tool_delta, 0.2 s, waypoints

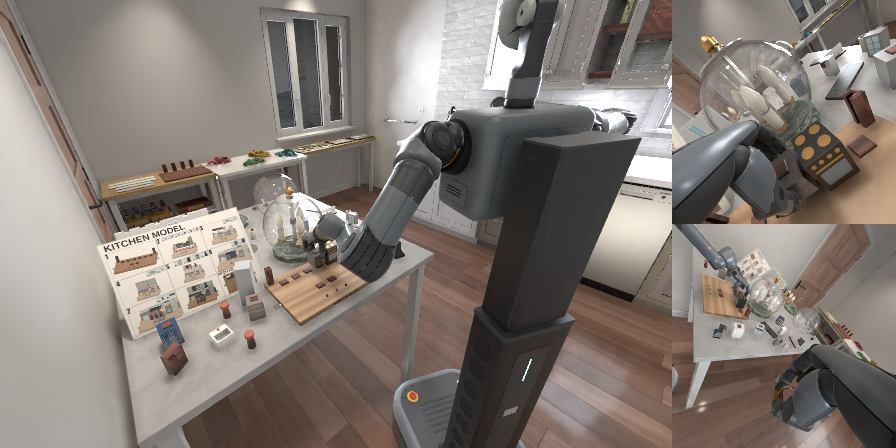R 548 319 1216, 0 100 1, -98 0 18, 1, tips 17 35 123, 25 60 124, 6 45 64, -14 43 56. L -106 590 911, -8 99 8, 62 11 -77, 45, tips 17 -15 124, 26 -77 125, 6 -77 124, -14 -42 57. Base. Camera 1524, -2 45 89, 100 5 0

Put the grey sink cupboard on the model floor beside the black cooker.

R500500500500500500499t502507498i499493498m500500500r500500500 L505501502499501501485t504478496i499512498m500510497r500499500 B500500500
